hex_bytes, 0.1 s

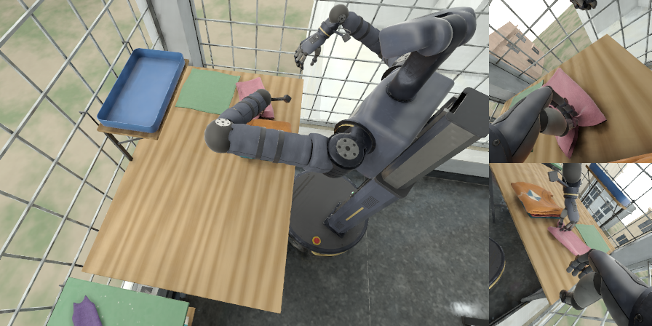R 268 806 913, 0 100 0, -92 0 -38, 38, tips 15 20 124, 21 73 126, 4 73 125, -13 74 121, -27 75 109. L 60 905 737, 0 100 0, 4 0 -100, 1, tips 15 -38 125, 21 -54 126, 5 -53 126, -13 -47 122, -28 -49 109. Base. Camera 934, -2 89 46, 100 2 0

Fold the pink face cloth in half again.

8008008008008008009C680080080080080080080080080080080080080080080080080080080680180AFFF800800800800800800800800800800800800800800800800800800
